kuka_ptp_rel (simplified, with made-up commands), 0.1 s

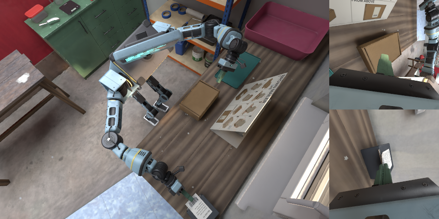R joints 121 58 -89 70 46 -23 -42, 787 -507 907, 94 -8 -33, 33 -6 94, 0. L joints 132 40 -76 82 125 -81 13, 581 132 1001, -4 -68 -73, -52 -61 60, 0. Torso joints 274. Base. Camera 722 -455 1841, -33 27 -91, 80 58 -12

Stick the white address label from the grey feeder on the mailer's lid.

L: GRIP(0.4)
